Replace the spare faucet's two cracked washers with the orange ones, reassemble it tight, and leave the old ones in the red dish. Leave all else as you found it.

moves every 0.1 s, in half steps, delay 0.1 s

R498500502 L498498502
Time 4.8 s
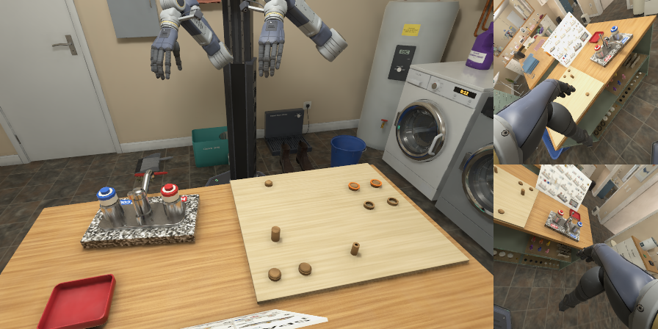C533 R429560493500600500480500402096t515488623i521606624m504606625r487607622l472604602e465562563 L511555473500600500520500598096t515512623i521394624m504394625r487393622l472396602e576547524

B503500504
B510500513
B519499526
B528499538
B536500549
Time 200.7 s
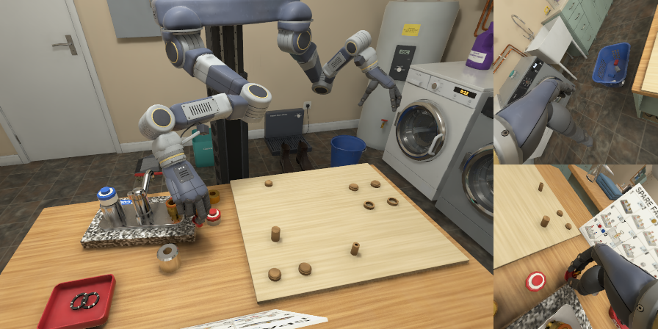C533 R461612371500600499562500422009t515533625i525556626m506559625r490540559l479540554e499570437 L617594487500600500411500546096t515512623i521394624m504394625r487393622l472396602e583592560

R424454554t503517495i497491497m500493497l500501498e474492465
R427460551t503517494e469494464
R444478541i498490496r499501499l500501499
R461496529l500501499
R481504515t502514496i498491497r500501499
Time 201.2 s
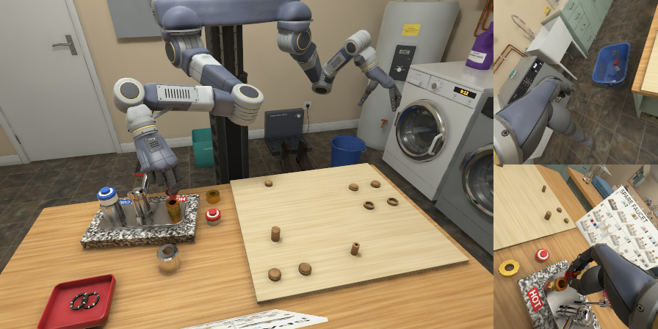C533 R445604382500600500562500422009t515534624i525556626m507559625r490541557l478541552e492570430 L617594487500600500411500546096t515512623i521394624m504394625r487393622l472396602e583592560

Rt502512497i498493498m499495498r500502499
R498500500
Ri498493497
hold
R496506501503500497500
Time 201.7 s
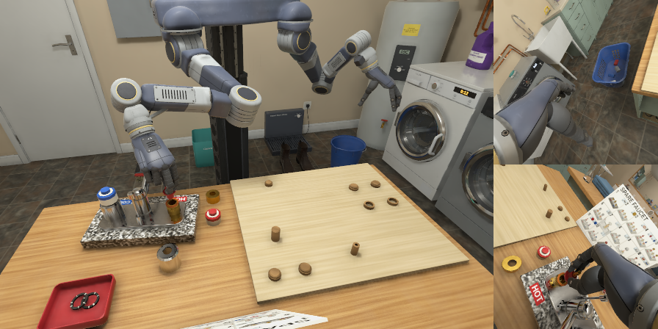C533 R445604383500600500562500422009t515533625i525556626m506559625r490543556l478542551e492570430 L617594487500600500411500546096t515512623i521394624m504394625r487393622l472396602e583592560

R496514501505500495500
R498518502503500495500
R498518502
R498516502
R498514500
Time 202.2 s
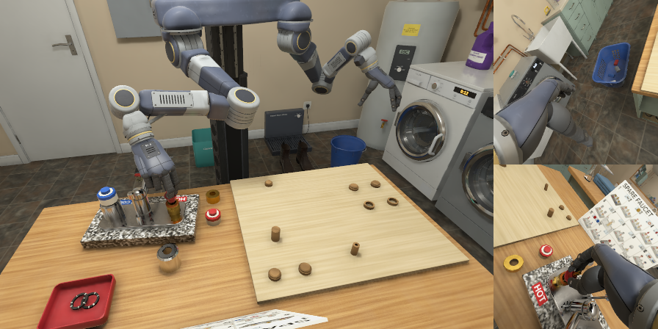C533 R444609383503600503562500422009t515533625i525556626m506559625r490543556l478542551e490572429 L617594487500600500411500546096t515512623i521394624m504394625r487393622l472396602e583592560

R498516500
R498518502
R498518502
R498514500e502500502
R498508500
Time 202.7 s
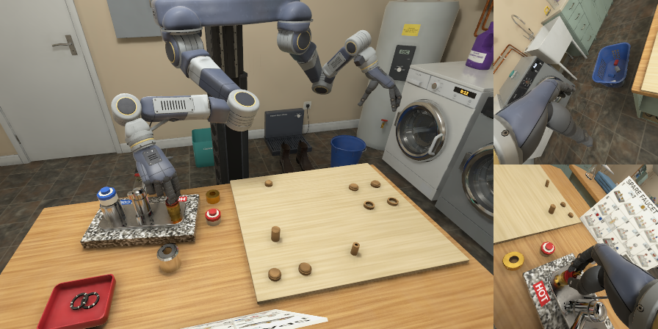C533 R444613383503600502562500422009t515533625i525556626m506559625r490543556l478542551e490573430 L617594487500600500411500546096t515512623i521394624m504394625r487393622l472396602e583592560

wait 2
Rt501506498i499496499m500497499
Rt501500500i500500501m500499500
Rt500499500i500502500m500502500
Rt500498500i500503499m500503500
Rt500497500i500505500m500504500
R498498500t500493500i501511500m500508500r500499502l500499501
